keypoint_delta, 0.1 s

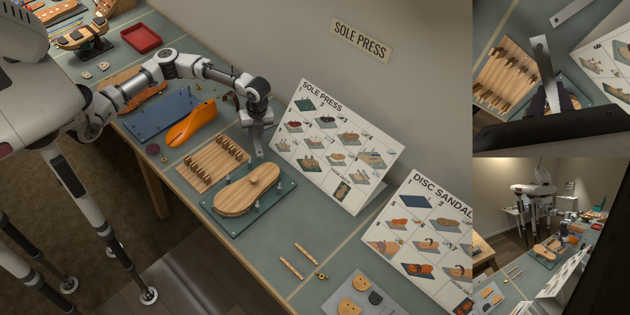R 57 1075 892, 0 100 0, 99 0 16, 24. Base. Camera 2043, -1 80 59, 100 1 0

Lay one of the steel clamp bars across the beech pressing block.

R505500435525500499476500502 B500500500
